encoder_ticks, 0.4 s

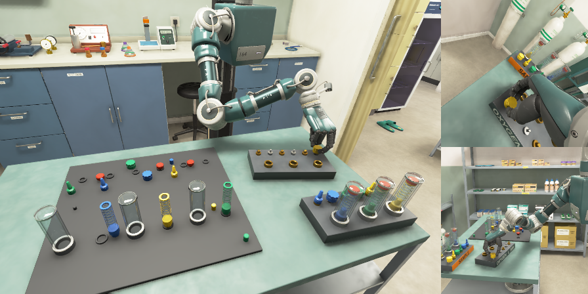R joints 41 15 -54 108 10 -96 56, 527 46 66, 4 1 -100, 100 1 4, 22, tips 16 27 124, 24 64 125, 7 64 125, -10 43 56, -22 42 51. Torso joints 734. Base. Camera 952 -562 501, -72 39 -57, 45 89 4
2509,2215,1429,3279,2160,955,2685,22,16,27,124,24,64,125,7,64,125,-10,43,56,-22,42,51,734,0,0,2048

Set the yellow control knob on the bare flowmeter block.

2515,2212,1432,3280,2166,944,2681,27,16,24,125,24,67,126,7,67,125,-10,43,56,-22,42,51,734,0,0,2048
